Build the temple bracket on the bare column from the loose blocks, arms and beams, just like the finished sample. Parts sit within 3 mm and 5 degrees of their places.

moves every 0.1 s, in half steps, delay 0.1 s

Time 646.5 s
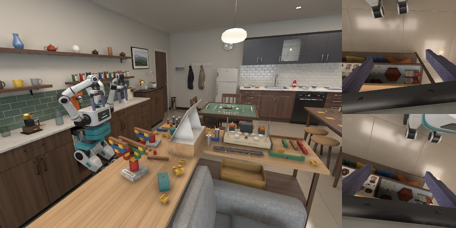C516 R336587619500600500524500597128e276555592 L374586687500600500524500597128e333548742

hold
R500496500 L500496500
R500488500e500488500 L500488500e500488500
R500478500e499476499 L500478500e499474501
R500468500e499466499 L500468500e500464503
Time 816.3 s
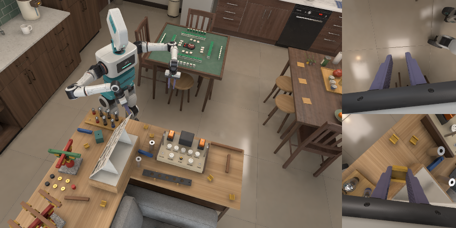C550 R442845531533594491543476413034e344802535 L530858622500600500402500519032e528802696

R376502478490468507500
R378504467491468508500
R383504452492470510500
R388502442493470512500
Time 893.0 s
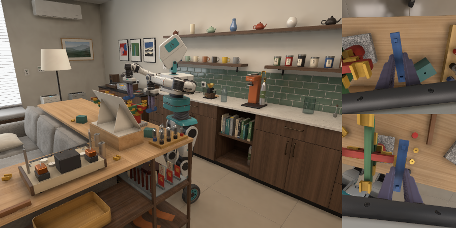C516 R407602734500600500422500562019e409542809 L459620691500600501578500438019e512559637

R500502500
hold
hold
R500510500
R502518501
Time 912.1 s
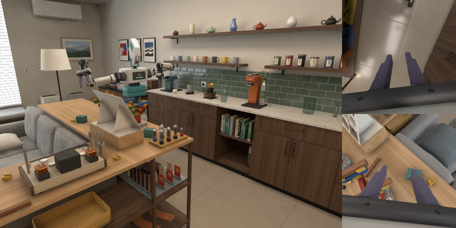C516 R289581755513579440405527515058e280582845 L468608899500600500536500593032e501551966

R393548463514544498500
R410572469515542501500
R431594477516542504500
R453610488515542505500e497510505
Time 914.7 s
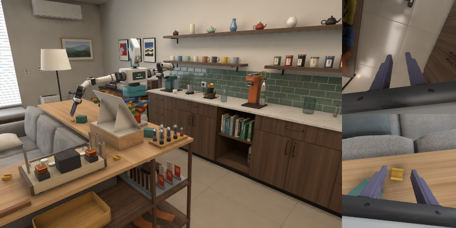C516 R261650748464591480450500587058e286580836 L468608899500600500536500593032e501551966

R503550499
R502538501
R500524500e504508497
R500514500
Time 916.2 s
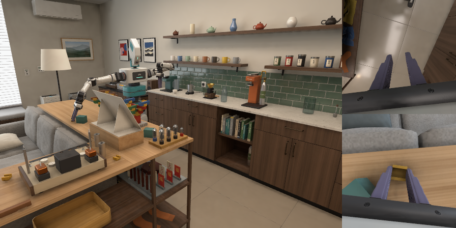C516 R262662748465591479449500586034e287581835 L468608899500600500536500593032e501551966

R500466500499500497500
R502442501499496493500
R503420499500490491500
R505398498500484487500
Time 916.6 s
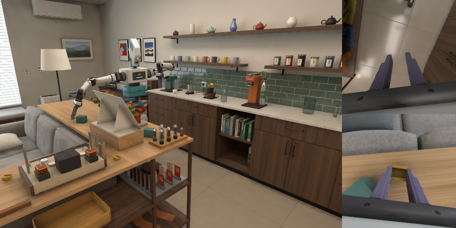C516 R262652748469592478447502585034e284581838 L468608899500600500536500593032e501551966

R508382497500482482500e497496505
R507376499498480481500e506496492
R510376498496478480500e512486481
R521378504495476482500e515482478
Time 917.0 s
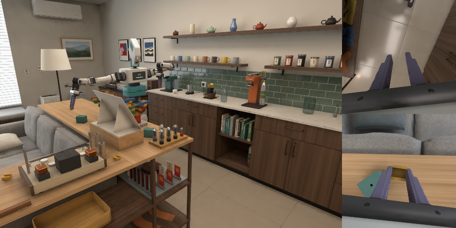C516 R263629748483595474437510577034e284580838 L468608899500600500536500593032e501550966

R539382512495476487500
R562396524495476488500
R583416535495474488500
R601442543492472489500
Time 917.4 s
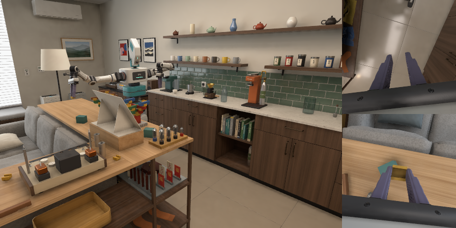C516 R272603750500595468426522564034e286577836 L468608899500600500536500593032e501550966

R614466550491472491500e469510545
R619486552493472492500e463494557
R621496553494472495500e466482559
R625500551493470496500e476486544
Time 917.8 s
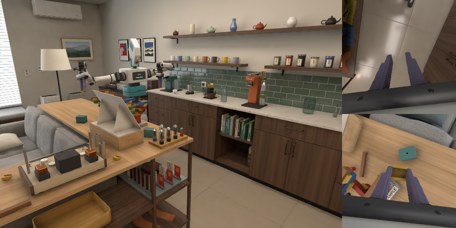C516 R298594762512592462415530543034e278577848 L468608899500600500536500593032e501551966

R626500547492470498500e489496522
R627500541493472501500e501504498
R628502534494472504500e511500478
R630502526495472506500e520492461
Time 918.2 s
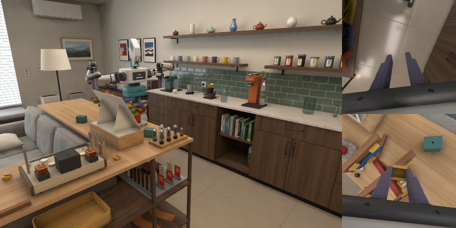C516 R325593772519589459407530522034e277577849 L468607899500600500536500593032e501551966

R632502518494472508500e532486444
R629502510495472511500e547484427
R628502503496474513500
R626502498496476516500
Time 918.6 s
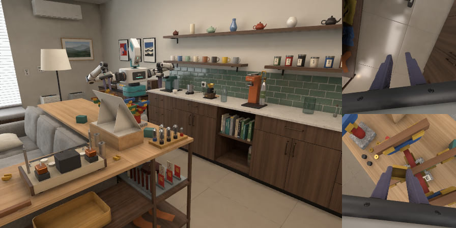C516 R354594775520589459403523501034e288573833 L468608899500600500536500593032e501550966

R625502495496476518500
R623502494496478518500
R616500495496480518500
R600500496497484514500e599484449
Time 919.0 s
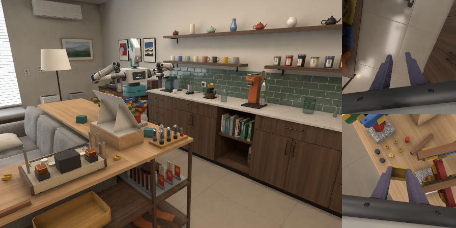C516 R382594774515590460402509483034e311570815 L468608899500600500536500593032e501550966

R582500496498486513500e581482467
R557498497498490508500
R538500499499494502500
R519500498
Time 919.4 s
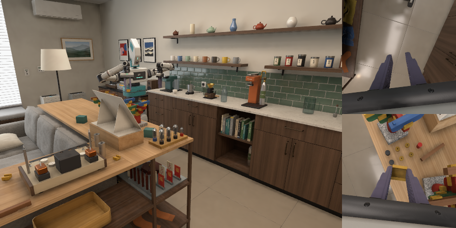C516 R398594774510591460403500475034e325567809 L469608899500600500536500593032e501551966

hold
R500500500
hold
B501500500
B507500502
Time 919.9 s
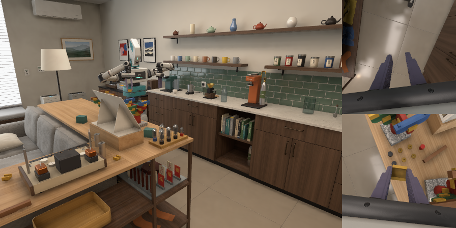C516 R399594774511591460403500474034e326567809 L468608899500600500536500593032e501551965

B518500504
B530500507
B541500510
R504502497501500503500 B550501512
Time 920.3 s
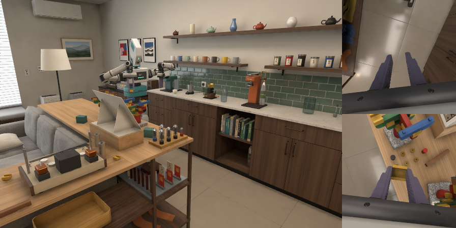C516 R409594768512591460404501472034e337567800 L476607894500600500534500594032e510551960

B556501513
B560501514
B562501514
B562501514
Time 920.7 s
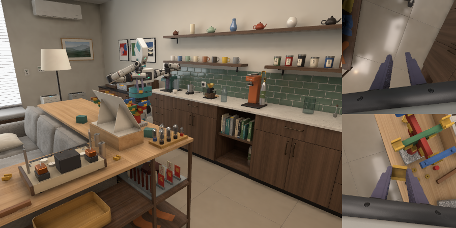C516 R432594755512591461405500469034e357567786 L494608883500600500531500595032e524551951

B558500514
B552500513
B544501511
B534501508
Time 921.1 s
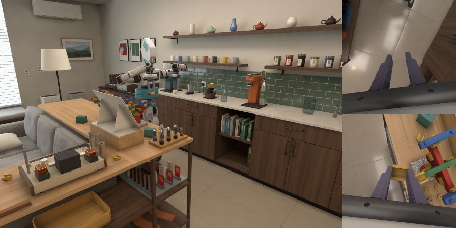C516 R460594739514591462406499465034e383567768 L517608871500600500527500596032e543551940

B522500505
B510500502
R495498502499500497500
hold
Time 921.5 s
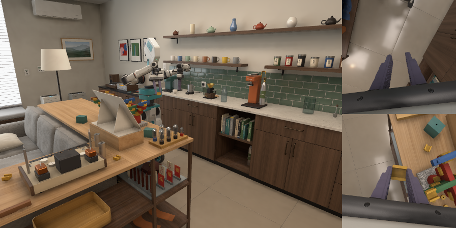C516 R472594734514591462407499463034e395567761 L526608866500600500525500597032e551551936

hold
hold
hold
hold
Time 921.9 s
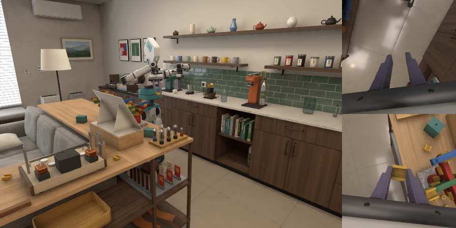C516 R471594734515591462407500463034e394567761 L526608866500600500525500597032e551551936

R483498489500494500500
R465500476500484500500
R444504464500472500500
R428504456500460500500
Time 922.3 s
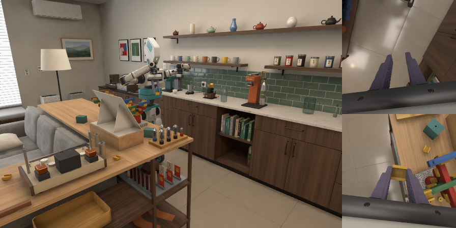C516 R466594731518591463411500455034e385568763 L526608866500600500525500597032e551551936

R422504450500454500500
R426504452500456500500
R437504460500466500500
R452504470500476500500
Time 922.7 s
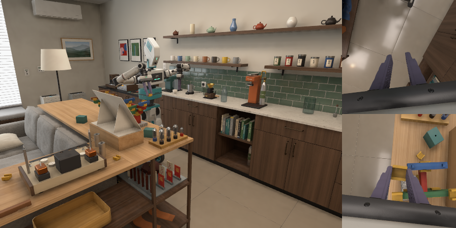C516 R449595720530591471430501429034e370571769 L526608866500600500525500597032e551551936

R470502480497484501500
R483500489
R493500496500498500500
hold
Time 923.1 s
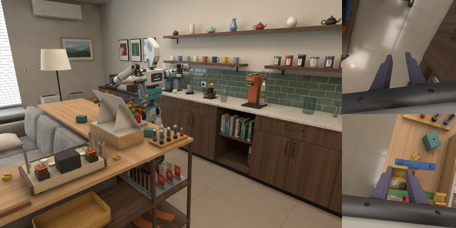C516 R443596716532591474437500422034e367571771 L526608866500600500525500597032e551551936

hold
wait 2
R499500502
hold
hold
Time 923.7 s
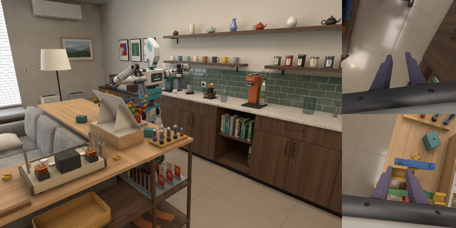C516 R443596716532591474437500422034e367571771 L526608866500600500525500597032e551551936

R500498500
hold
hold
R513506491500498500500
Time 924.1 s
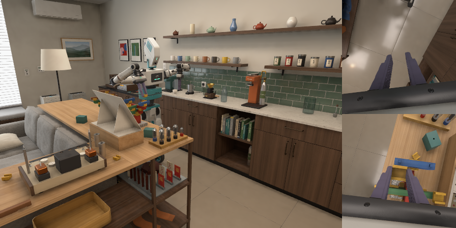C516 R443595716532591474437500422034e367571771 L526608866500600500525500597032e551551936

R527510482
R530514479
R526512479499500502500
R516510486
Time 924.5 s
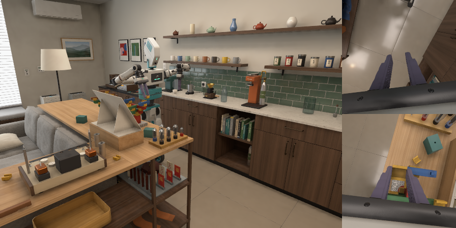C516 R449598712532591475438500421034e373571768 L526608866500600500525500597032e551551936

R508510493
R504508497
R500506500
R500508500
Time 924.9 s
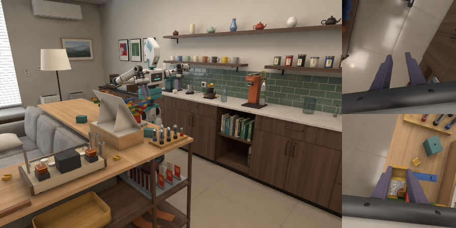C516 R450600711532591474438500422034e373571767 L526608866500600500525500597032e551551936

R500512500
R498512499
R498510499
hold
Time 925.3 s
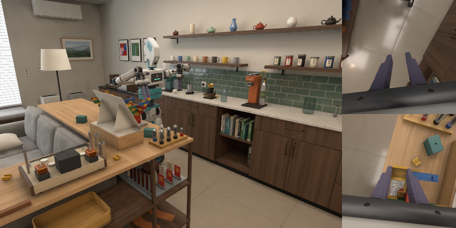C516 R450602711532591474438500422034e372572768 L526608866500600500525500597032e551551936

hold
hold
R500500500500500500513
hold
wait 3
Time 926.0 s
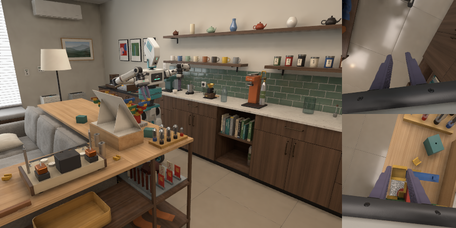C516 R450602711532591474438500422047e372572768 L526608866500600500525500597032e551551936

hold
R500492500 L500500500500494500500
R500478500 L500498500500484500500
R503456504 L500498500500474500500
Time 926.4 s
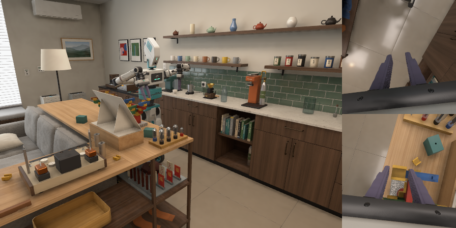C516 R450600711532591474438500422047e373571767 L526607866500600500519500598032e551550936

R509434509500498500500 L500500500500464500500
R529434532500496500500 L500500500500464500500
R558454567500492500500e529482490 L500500500500474500500
R576474589500488500500 L500500500500484500500
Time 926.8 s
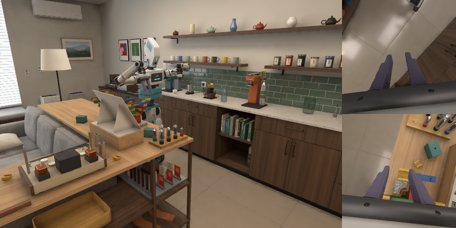C516 R457587719533591476441500419047e380568765 L526607866500600500495500600032e550549936

R582488596502486501500
R582500596502484501500
R581508594500484500500
R570516584500488500500
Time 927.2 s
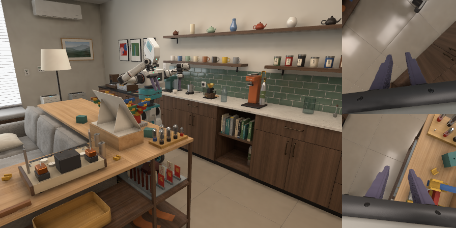C516 R473586738535591479449499414047e387567763 L526607866500600500492500600032e550549936

R556524568503490499500
R540530546503492499500
R522532524
R510524512
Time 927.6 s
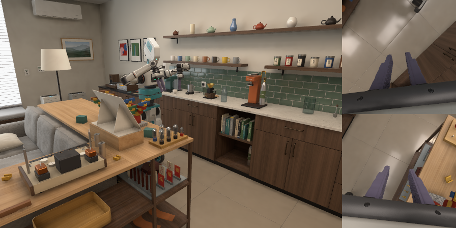C516 R484593751536591481455500411047e394568761 L526607866500600500492500600032e550549936

hold
R500502500
hold
hold
hold
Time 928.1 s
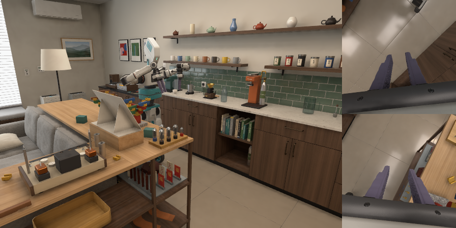C516 R485594752536591482455500411047e394568761 L526607866500600500492500600032e550549936

hold
L499500502
hold
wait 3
B504500499
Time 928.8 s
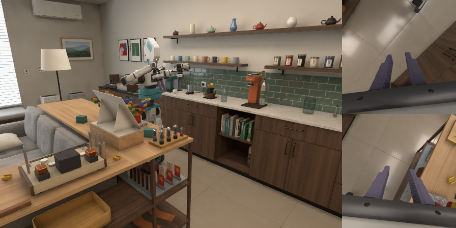C516 R484594752536591482455500411047e394568761 L525607867500600500492500600032e550549937

B509500498
B514500497
B519500495
B523500494
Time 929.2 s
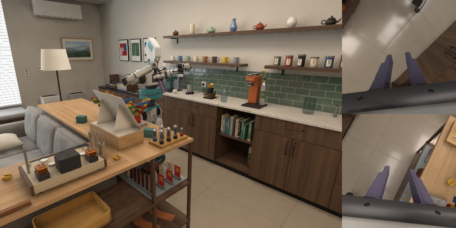C516 R488594748536591481454500411047e397568758 L530607862500600500493500600032e555549932

B528500494
B532500493
B536500491
B540499490
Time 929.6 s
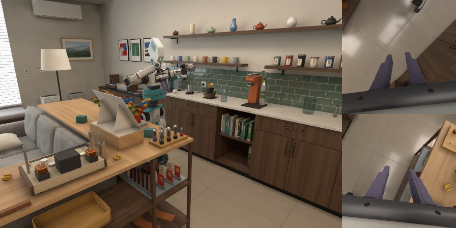C516 R496594739536591481452500412047e406568751 L541607852500600500495500600032e568549921

B544499490
B547499489
B551500488
B554500487
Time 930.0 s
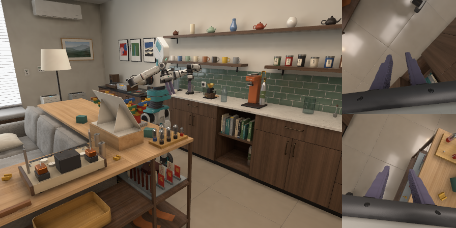C516 R507594724535591479449500414047e417568739 L556607835500600500499500600032e585549903

B557499486
B560499486
B563499485
B565499485
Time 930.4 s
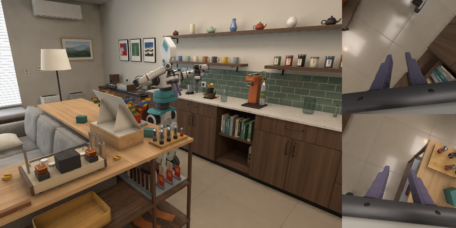C516 R521594704534591478445500416047e432568724 L575607814500600500503500600032e607549880

B567499484
B568499484
B570499483
B571499483
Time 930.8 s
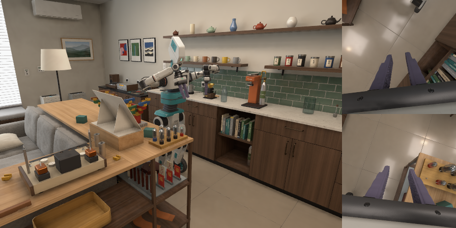C516 R536594682533591476441500419047e448568705 L595607788500600500508500600032e631549853

B572499483
B573499483
B573499483
B572499483
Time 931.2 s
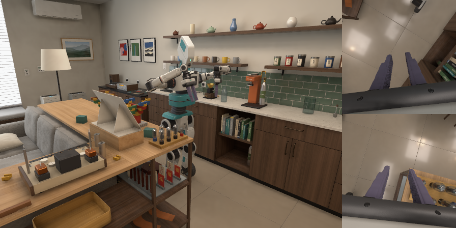C516 R550594657531591474437500423047e464568685 L615607760500600500514500599032e654549823

B572499483
B572499483
B571499483
B569498483
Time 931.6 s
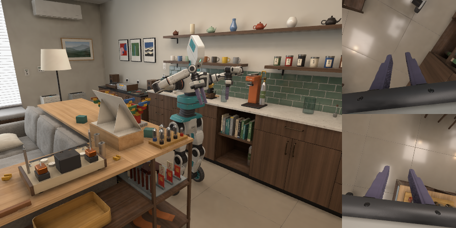C516 R563594631530591473433500426047e478568664 L633607730500600500519500598032e676549791

B567498484
B566499485
B564500485
B561500485
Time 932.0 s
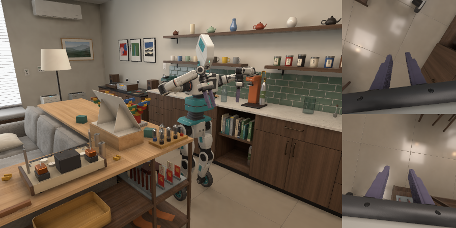C516 R574594607529591471429500429047e491568644 L649607703500600500524500597032e694549762

B558499486
B555499487
B552499488
B549499488
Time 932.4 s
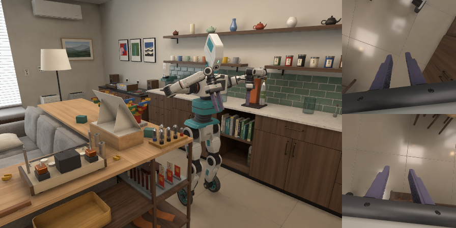C516 R582594586527591470426500432047e500568627 L661607679500600500528500596032e709549736

B546500489
B542500490
B538500491
B533500492
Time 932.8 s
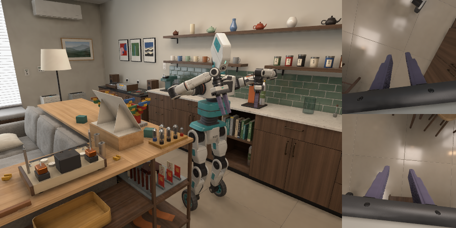C516 R587594570526591469424500435047e507568613 L669607660500600500531500595032e719549716

B529500493
B525500494
B521500495
B516500496
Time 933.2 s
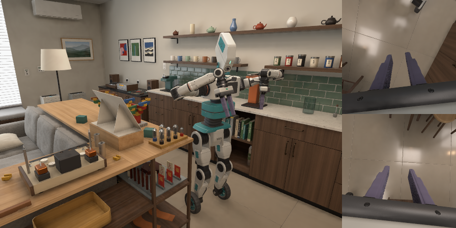C516 R591594560526591469423500436047e511568605 L674607649500600500533500594032e725549703

B511500498
B506500499
hold
B502500498
